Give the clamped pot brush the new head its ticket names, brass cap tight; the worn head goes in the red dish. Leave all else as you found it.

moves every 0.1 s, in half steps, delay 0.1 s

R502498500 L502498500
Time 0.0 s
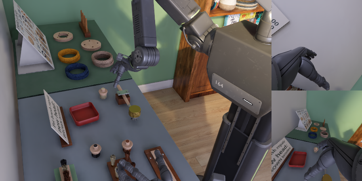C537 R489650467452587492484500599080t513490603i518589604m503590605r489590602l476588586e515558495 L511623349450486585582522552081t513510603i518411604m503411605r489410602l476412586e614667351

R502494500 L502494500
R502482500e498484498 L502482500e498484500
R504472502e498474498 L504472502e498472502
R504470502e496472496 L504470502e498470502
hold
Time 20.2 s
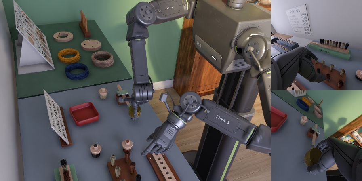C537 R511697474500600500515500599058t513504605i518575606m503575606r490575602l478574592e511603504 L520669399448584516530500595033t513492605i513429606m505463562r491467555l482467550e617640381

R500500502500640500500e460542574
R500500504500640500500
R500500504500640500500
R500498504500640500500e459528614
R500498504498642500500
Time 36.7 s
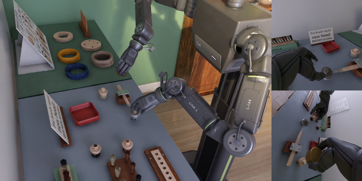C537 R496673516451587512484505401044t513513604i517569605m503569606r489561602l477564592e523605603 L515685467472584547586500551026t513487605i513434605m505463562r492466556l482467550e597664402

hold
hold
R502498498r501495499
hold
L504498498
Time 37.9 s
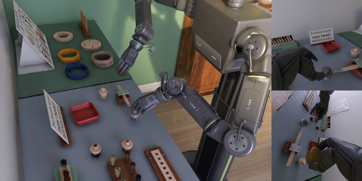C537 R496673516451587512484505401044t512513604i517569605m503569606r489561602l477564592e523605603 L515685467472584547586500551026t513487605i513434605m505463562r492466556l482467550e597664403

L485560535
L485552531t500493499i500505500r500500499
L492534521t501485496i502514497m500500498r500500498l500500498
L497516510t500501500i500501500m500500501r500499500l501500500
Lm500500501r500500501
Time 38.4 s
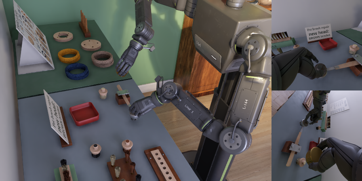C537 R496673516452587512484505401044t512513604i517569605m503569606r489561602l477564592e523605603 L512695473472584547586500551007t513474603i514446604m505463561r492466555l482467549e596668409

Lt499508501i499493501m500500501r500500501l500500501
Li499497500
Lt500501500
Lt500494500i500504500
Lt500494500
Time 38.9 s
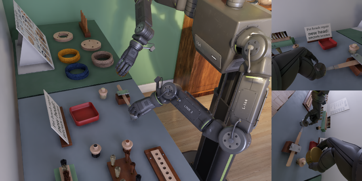C537 R496673516452587512484505401044t512513604i517569605m503569606r489561602l477564592e523605603 L511695473472584547586500551017t513481604i513440605m505463562r492466556l482467550e596668409

hold
Lt500496500i500504500
Lt500497500i500504500
Lt500497500i500504500
Lt500496500i500505500
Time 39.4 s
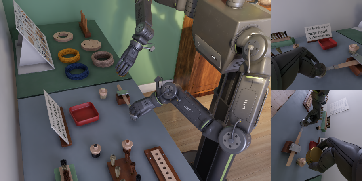C537 R496673516452587512484505401044t512513604i517569605m503569606r489561602l477564592e523605603 L511695473472584547586500551007t513475605i513446606m505464562r492466556l482467550e596668409

Lt500498499i500503499
Lt500493498i501507498m500500498r500500498l501500499
Lt501489496i502511496m500500497l501500498
L502488498r500500497
L502466498t501488497m500500497l501500498e487492493
Rt504544481 L498438500i501511497m500500497r500500498l501500498e473488491
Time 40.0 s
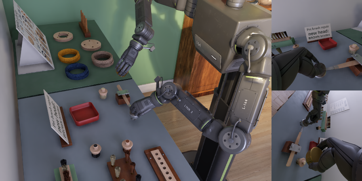C537 R496673516452587512484505401044t512513604i517569605m503569606r489561602l477564592e523605603 L512693473472584547586500551005t513474604i513447605m505463559r492466553l483467548e595668409

L490412501502500500500r500500498e458484494
L463416504502498500500m500500497r500500498l500500498e441484506
L429442507
L399472510500498500500m500500497r500500498l500500498
L382492511500496500500
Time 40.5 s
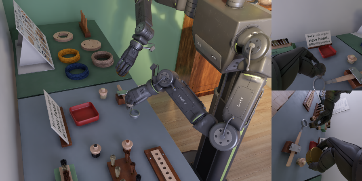C537 R496673516451587512484505401044t512513604i517569605m503569606r489561602l477564592e523605603 L501680474472584547586500552005t513473604i513447605m506463555r492467550l482467545e583665411

L378498510
L376500510500496502500m500499498r500499498l500499499e415474548
L378500510500496502500e417468550
L376500510500496502500e416462556
L378506510500496502500e421458563
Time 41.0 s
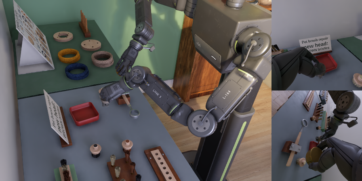C537 R496673516451587512484505401044t512513604i517569605m503569606r489561602l477564592e523605603 L474680477471584546584499554006t513473604i513447605m506462553r492466548l482466544e565659422

L382514511500496502500e425456567
L405532509r500499499l500499499
L439554504
R504498498 L474558499500498502500
L494540497
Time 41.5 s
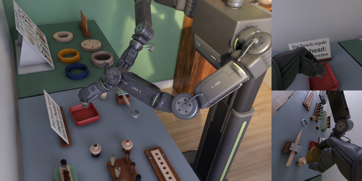C537 R496673516452587512484505401044t512513604i517569605m503569606r489561602l477564592e523605603 L456688479470584546584500555006t513473604i513447605m506462552r492465547l482465543e555654433

Lr499499499
hold
hold
hold
L502524498
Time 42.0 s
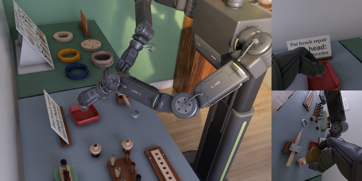C537 R496673516452587512484505401044t512513604i517569605m503569606r489561602l477564592e523605603 L456690479470584546583500555006t513473604i513447605m506462552r491464547l482465543e555654434

Rt505545480m501483495r500496500 L502546498
L502554498
L504546498e497500510
Rt504544481r500501500 L504528498e494496503
Le494494499
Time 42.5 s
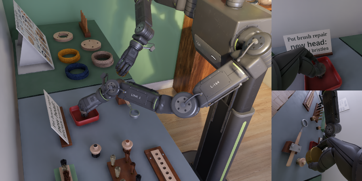C537 R496673516452587512484505401044t513513604i517569605m503569605r489561602l477564592e523605603 L456699479470584546583500555006t513473604i513447605m506462552r491464547l482465543e556655436

hold
Rr501496499 L502502498
hold
hold
Rr500498500
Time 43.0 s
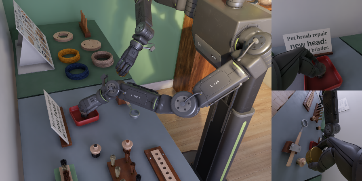C537 R496673516452587512484505401044t513513604i517569605m503569605r489561602l477564592e523605603 L455699479469583546583500555006t513473604i513447605m506462552r491464547l482465543e555655436

hold
hold
Rt503544481r500499500
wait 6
L502498498
hold
hold
hold
hold
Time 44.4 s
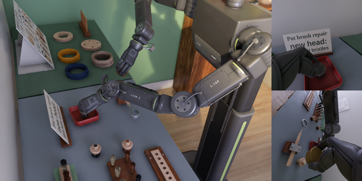C537 R496673516452587512484505401044t513513604i517569605m503569605r489561602l477564592e523605603 L455699479470584546583500555006t513473604i513447605m506462552r491464547l482465543e555655436

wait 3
Lt500492498i501508498
L504502500t500498499i500502499
Lt500501500i500499500
Lt500501500i500499500
Lt500502500i500498500
Rt502544481i500471493r501500500 L502496498t500503500i500498500
L507476495t500507500i500494500m500501502r500500501l500500501
L511450489500498500500t500511500i500489500m500500505r500501503l500501503
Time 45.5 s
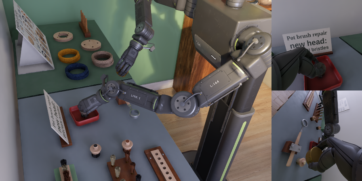C537 R496673516452587512484505401044t512513604i518569605m503569605r489562602l477564592e523605603 L455700479470584546583500555011t513476604i513444605m506462552r491464547l482465543e556655436

Rm500483495r501495499 L524424478498496498500t500510500i500491500m500500505r500502506
Rr501493499 L538410466498492498500m500500505r500500504l501502504
L557412449496488496500m500500505r500500502l500500503e523498434
Rt507544481r500495499 L573422437495484493500m500501504r500500502e529498427
Rr500497499 L588440426493480491500l500500501e533488413
